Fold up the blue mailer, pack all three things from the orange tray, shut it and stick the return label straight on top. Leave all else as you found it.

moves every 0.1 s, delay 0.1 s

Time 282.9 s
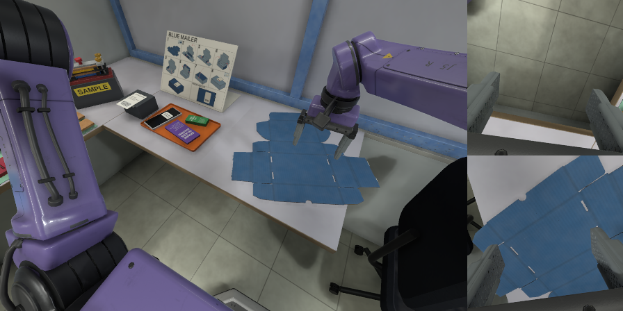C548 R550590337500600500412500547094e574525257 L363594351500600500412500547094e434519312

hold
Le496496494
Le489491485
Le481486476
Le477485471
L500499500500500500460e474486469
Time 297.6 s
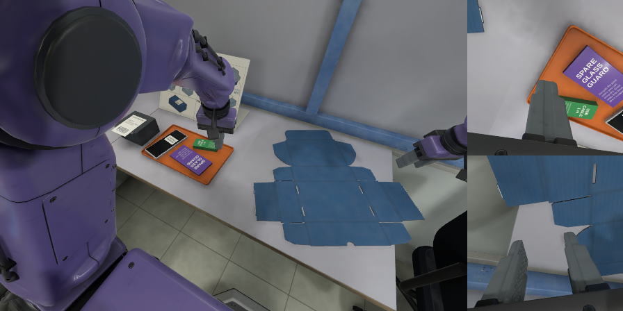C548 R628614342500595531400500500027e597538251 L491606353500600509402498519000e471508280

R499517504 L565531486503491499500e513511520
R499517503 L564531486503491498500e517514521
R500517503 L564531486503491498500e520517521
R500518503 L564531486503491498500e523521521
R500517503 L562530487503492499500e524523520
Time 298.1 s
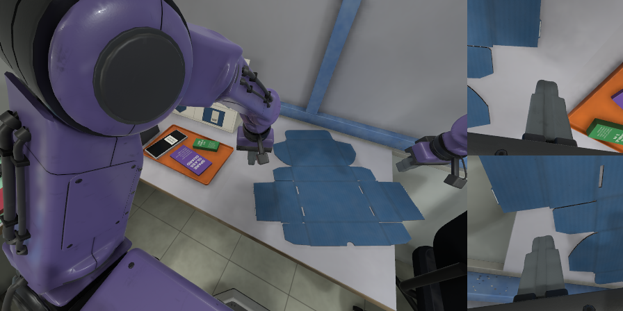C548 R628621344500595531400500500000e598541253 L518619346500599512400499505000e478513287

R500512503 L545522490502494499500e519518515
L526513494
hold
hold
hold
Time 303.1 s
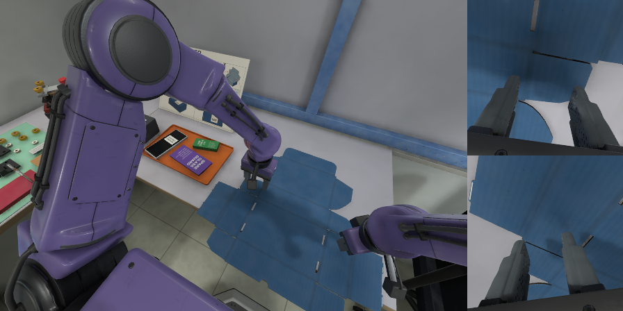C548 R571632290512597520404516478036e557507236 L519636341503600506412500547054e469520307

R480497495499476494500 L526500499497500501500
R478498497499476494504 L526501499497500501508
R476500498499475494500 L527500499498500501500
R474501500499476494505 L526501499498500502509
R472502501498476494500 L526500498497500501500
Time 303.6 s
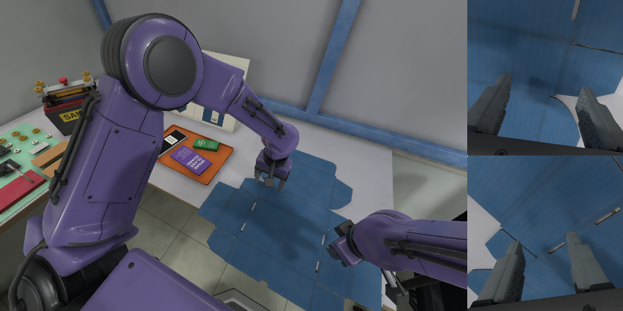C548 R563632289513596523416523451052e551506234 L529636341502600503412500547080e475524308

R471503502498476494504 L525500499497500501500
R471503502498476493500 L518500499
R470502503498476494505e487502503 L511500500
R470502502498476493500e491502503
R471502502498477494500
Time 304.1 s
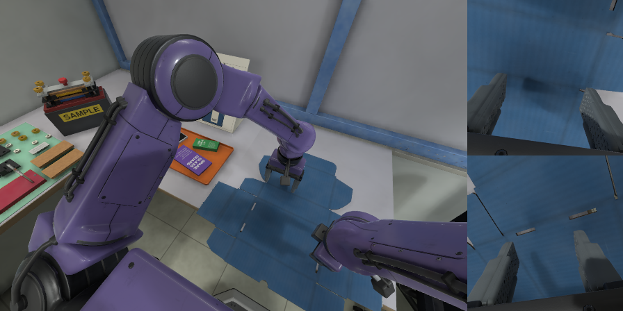C548 R551633290514596525442528424060e545507235 L536636340500600500412500547080e479528309

R480502501499483496500
R489501501
hold
R499500500500499500500
hold
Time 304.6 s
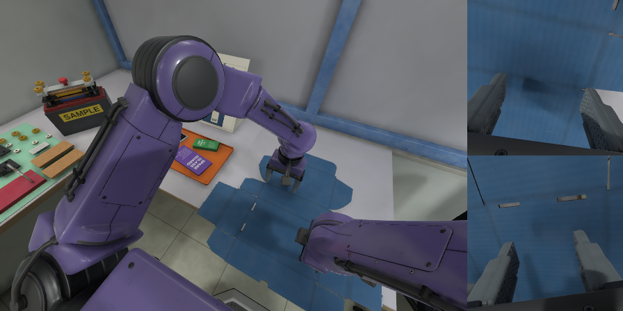C548 R546633290514596526455529416060e544507235 L536636340500600500412500547080e479528309

hold
B496500500
B484500500
B467500500
B452500500
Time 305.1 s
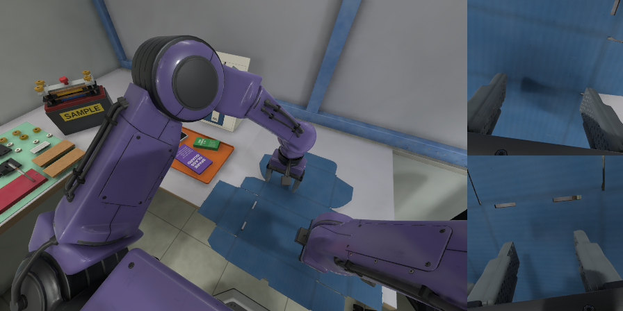C548 R545633289514596525455529416060e543507234 L536637339500600499412500547080e478528307

L497496495501500500500 B444500500
B444500500
B452500499
B467500499
B484500500
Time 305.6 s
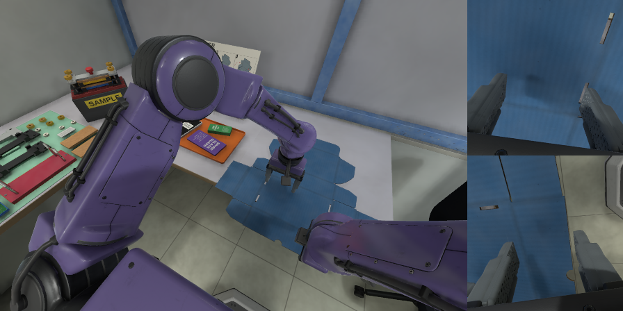C548 R546633291514595526455530416060e545507237 L537636341500600500412500547080e480528310

hold
hold
hold
hold
hold
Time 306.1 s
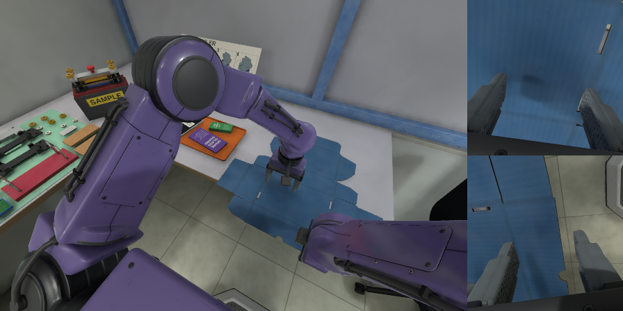C548 R545633290514596526455529416060e544507235 L536636340500600500412500547080e479528309

hold
hold
hold
hold
hold
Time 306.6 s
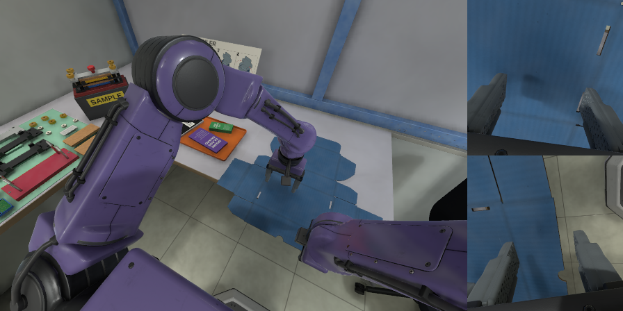C548 R546633290514596526455529416060e544507235 L536636340500600500412500547080e479528309

Re505500501
Re515500503
Re527501506
Re538502508
Re546505510
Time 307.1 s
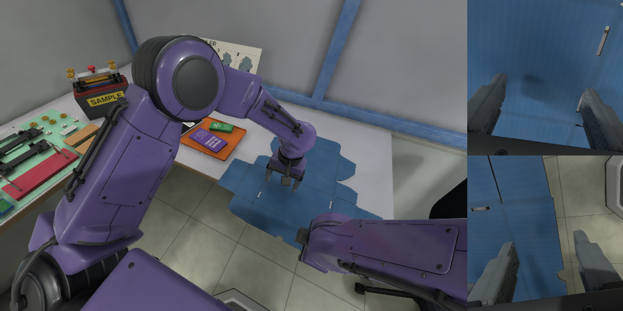C548 R546633290514596526455529416060e551507237 L536636340500600500412500547080e480528309

R500500500e554509511
Re560515512
R500501501e560520513 L500501500
R500507502502500499500e536517515 L500505501
R499514503505500498500e505511517 L499511501500501500500
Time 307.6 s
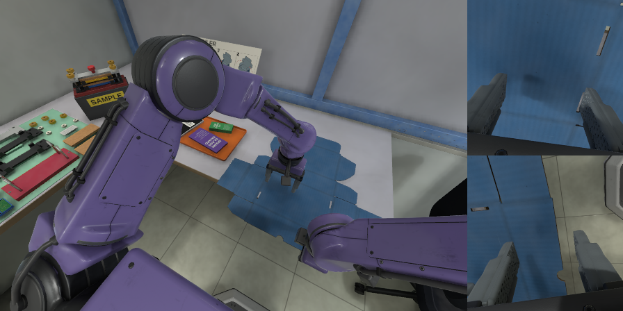C548 R545633290514596526455530416060e572513241 L536637340500600500412500547080e479528309

R499520504507501496500e479506519 L499514501
R498522504507501496500e468506521 L498515501
R498522504507501496500e468508522 L499513501
R498521504507500496500 L500512500
R499516503 L501512500
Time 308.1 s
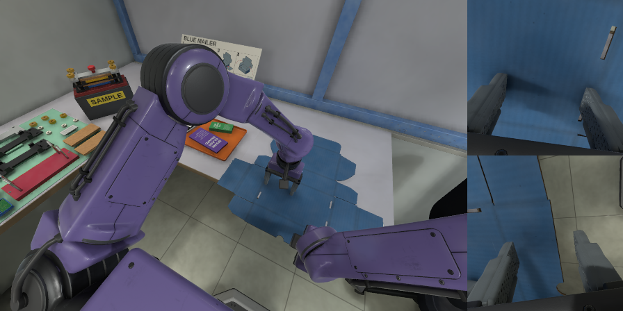C548 R545642292519592534456540419060e563516250 L536642341500600500412500548080e481531311

R500509503 L501512499
R505503511
R510498519
R511491520
R509481516
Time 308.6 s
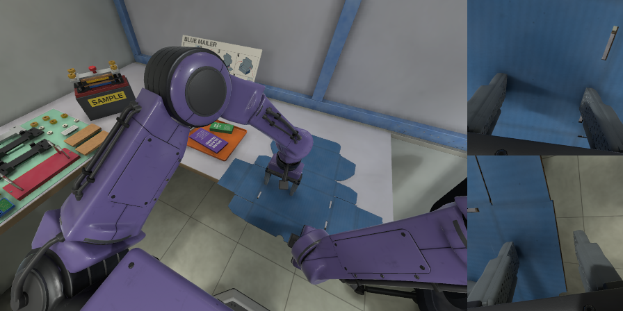C548 R547643297521591537457542420060e562517253 L537642341500600501412500548080e482531311

R507472511
R506466511
R509466516498500502500
R511468521495500503500e538498481
R514474528490500506500e554512491
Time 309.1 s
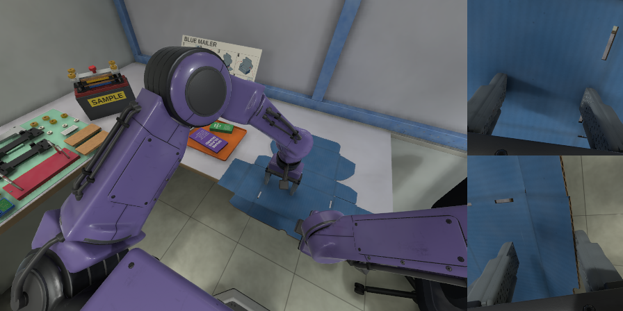C548 R550630301519592534456539419061e569513244 L537642342500600501412500547080e482532312

R517481533485500509500
R519491538481500511500
R521500540479500513500
R521510539479500512500
R520518537482500511500
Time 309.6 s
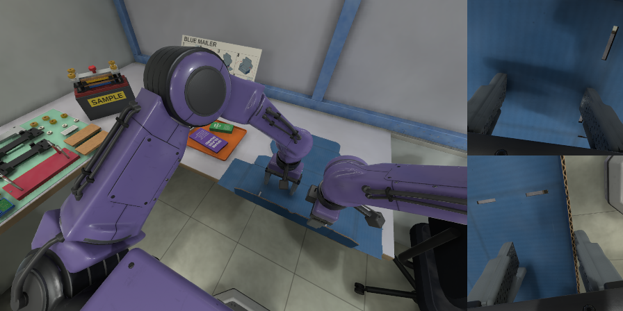C548 R557627315505600508452510413061e589525248 L537642342500600501412500547080e482531312

R518525533488500507500
R515529527
R511530520
R508528514
R506525510500500500500
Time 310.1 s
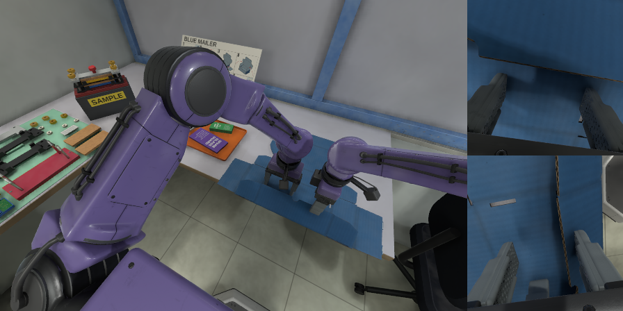C548 R561634323500600499452499412062e592537258 L537642343501600501412500547080e483532312

R505524509
R505523507
R504521506 L500510500
L499497502
L498482505498501500497
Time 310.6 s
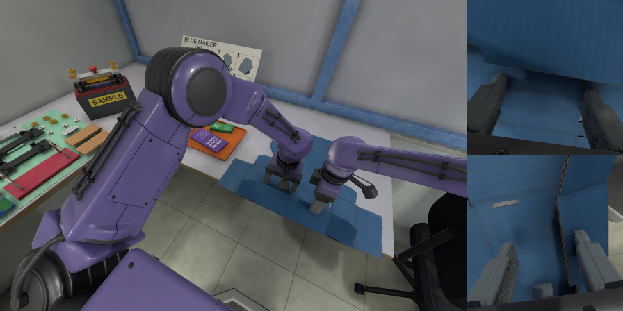C548 R562635324498600497452497412062e592539259 L537642342501600501412500547080e482532312

L493470513497501497500
L490462522496501494496
L484467530494500490500
L481473536493500488496
L479477539492500487500
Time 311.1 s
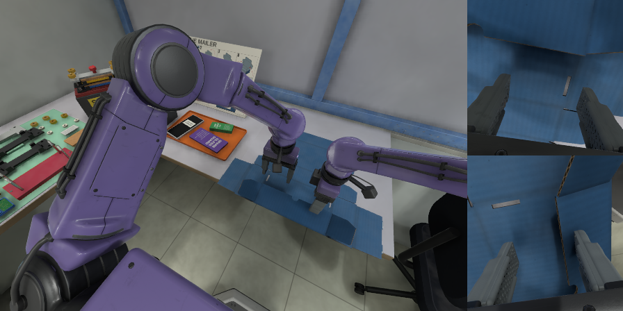C548 R562636324499600498452497412062e591539259 L532629349509599496413510548069e469527316

L479479540492500486495
L479482540492500486500
L478486540492500485494
L479493540491500485500
L479499539491500485494
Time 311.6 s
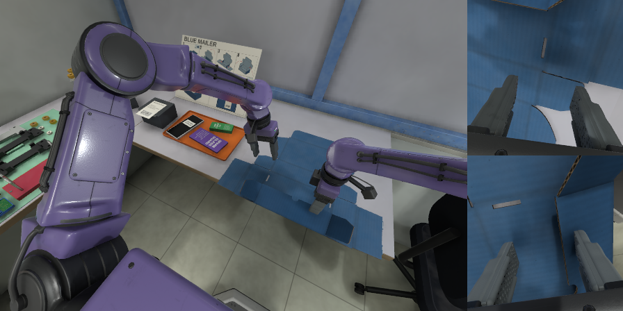C548 R562636324499600498452498412061e591539259 L523622364528595485417532546058e450532325

L481505537491500485500
L483510535492500485500
L491519530492500484500
L498525524492500485500
L503523516494499489500
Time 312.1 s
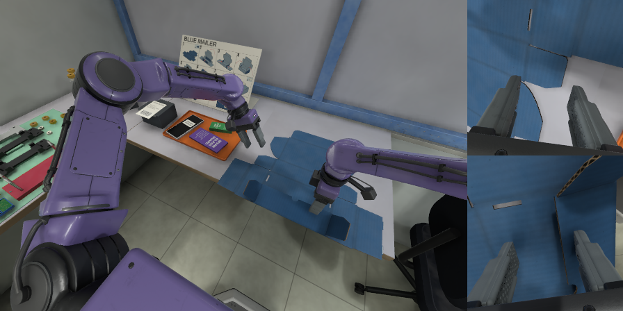C548 R562637324499600499452498412061e591539259 L517626376547584474426554541052e441546333

hold
hold
hold
L501501501500500500500
hold
